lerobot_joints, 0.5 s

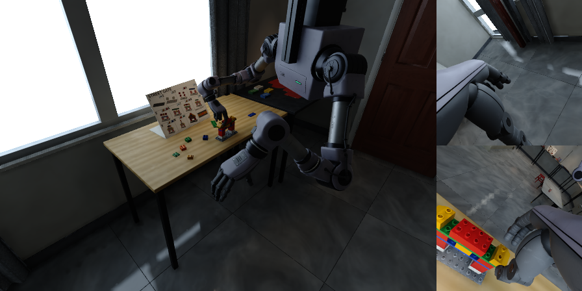R joints -12 52 115 87 -101 -98, 276 -379 131, 0 1 -100, -53 85 1, 44, tips 15 17 124, 23 76 126, 5 76 125, -11 40 66, -27 38 60. L joints 8 26 131 23 -99 17, 460 340 288, 0 0 -100, -100 0 0, 96, tips 15 12 123, 26 -105 124, 5 -106 125, -16 -106 122, -40 -102 103. Torso joints 533. Base. Camera 651 832 789, -24 -80 -55, -96 29 -1
{"right_j1.pos": -11.7, "right_j2.pos": 51.8, "right_j3.pos": 114.6, "right_j4.pos": 87.4, "right_j5.pos": -101.0, "right_j6.pos": -98.1, "right_grip.pos": 46, "right_thumb_x.pos": 15.0, "right_thumb_y.pos": 17.2, "right_thumb_z.pos": 124.2, "right_index_x.pos": 23.1, "right_index_y.pos": 76.4, "right_index_z.pos": 125.6, "right_middle_x.pos": 5.0, "right_middle_y.pos": 76.3, "right_middle_z.pos": 125.4, "right_ring_x.pos": -11.3, "right_ring_y.pos": 40.0, "right_ring_z.pos": 65.8, "right_little_x.pos": -27.1, "right_little_y.pos": 37.7, "right_little_z.pos": 59.5, "left_j1.pos": 8.3, "left_j2.pos": 26.3, "left_j3.pos": 131.2, "left_j4.pos": 23.2, "left_j5.pos": -99.0, "left_j6.pos": 17.2, "left_grip.pos": 100, "left_thumb_x.pos": 15.0, "left_thumb_y.pos": 12.0, "left_thumb_z.pos": 123.1, "left_index_x.pos": 25.9, "left_index_y.pos": -105.4, "left_index_z.pos": 124.4, "left_middle_x.pos": 5.0, "left_middle_y.pos": -106.2, "left_middle_z.pos": 125.3, "left_ring_x.pos": -16.1, "left_ring_y.pos": -106.3, "left_ring_z.pos": 121.7, "left_little_x.pos": -39.7, "left_little_y.pos": -102.0, "left_little_z.pos": 103.2, "t1.pos": 533.5, "forward.pos": 0.0, "left.pos": 0.0, "turn_left.pos": 0.0}

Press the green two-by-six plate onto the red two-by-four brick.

{"right_j1.pos": -12.4, "right_j2.pos": 56.1, "right_j3.pos": 116.9, "right_j4.pos": 91.4, "right_j5.pos": -98.6, "right_j6.pos": -96.2, "right_grip.pos": 46, "right_thumb_x.pos": 14.9, "right_thumb_y.pos": 16.6, "right_thumb_z.pos": 124.2, "right_index_x.pos": 23.2, "right_index_y.pos": 76.2, "right_index_z.pos": 125.6, "right_middle_x.pos": 5.0, "right_middle_y.pos": 77.1, "right_middle_z.pos": 125.4, "right_ring_x.pos": -11.4, "right_ring_y.pos": 39.8, "right_ring_z.pos": 65.8, "right_little_x.pos": -27.2, "right_little_y.pos": 37.2, "right_little_z.pos": 58.9, "left_j1.pos": 8.3, "left_j2.pos": 26.3, "left_j3.pos": 131.2, "left_j4.pos": 23.2, "left_j5.pos": -99.0, "left_j6.pos": 17.2, "left_grip.pos": 100, "left_thumb_x.pos": 15.0, "left_thumb_y.pos": 12.0, "left_thumb_z.pos": 123.1, "left_index_x.pos": 25.9, "left_index_y.pos": -105.4, "left_index_z.pos": 124.4, "left_middle_x.pos": 5.0, "left_middle_y.pos": -106.2, "left_middle_z.pos": 125.3, "left_ring_x.pos": -16.1, "left_ring_y.pos": -106.3, "left_ring_z.pos": 121.7, "left_little_x.pos": -39.7, "left_little_y.pos": -102.0, "left_little_z.pos": 103.2, "t1.pos": 533.5, "forward.pos": 0.1, "left.pos": 0.1, "turn_left.pos": 0.0}
